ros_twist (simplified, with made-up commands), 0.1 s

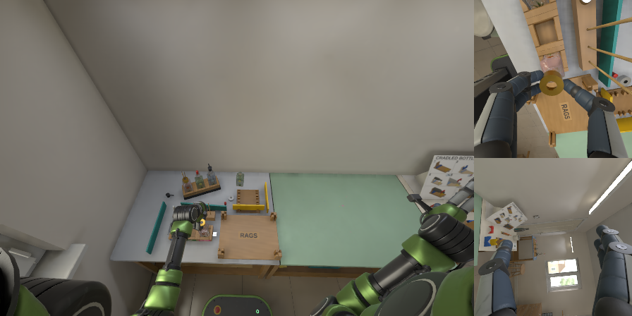R 393 -625 618, 61 -79 4, -2 3 100, 126, tips 0 -75 146, 12 74 147, -12 74 147. L 475 192 169, -2 1 -100, 94 -34 -3, 28, tips 0 22 145, 12 -23 146, -12 -23 146. Base. Camera 111 1 1079, 66 2 -75, 3 -100 0

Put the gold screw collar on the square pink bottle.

right_twist: {linear: {x: 0.000, y: 0.000, z: 0.000}, angular: {x: 0.00, y: 0.00, z: 0.00}}
right_gripper: {position: 0.126}
right_thumb: {thumb_x: 0.000, thumb_y: 0.000, thumb_z: 0.000}
right_index: {index_x: 0.000, index_y: 0.000, index_z: 0.000}
right_middle: {middle_x: 0.000, middle_y: 0.000, middle_z: 0.000}
left_twist: {linear: {x: 0.000, y: 0.000, z: 0.000}, angular: {x: 0.00, y: 0.00, z: 0.00}}
left_gripper: {position: 0.013}
left_thumb: {thumb_x: 0.000, thumb_y: 0.000, thumb_z: 0.000}
left_index: {index_x: 0.000, index_y: 0.000, index_z: 0.000}
left_middle: {middle_x: 0.000, middle_y: 0.000, middle_z: 0.000}
cmd_vel: {linear: {x: 0.000, y: 0.000}, angular: {z: 0.00}}
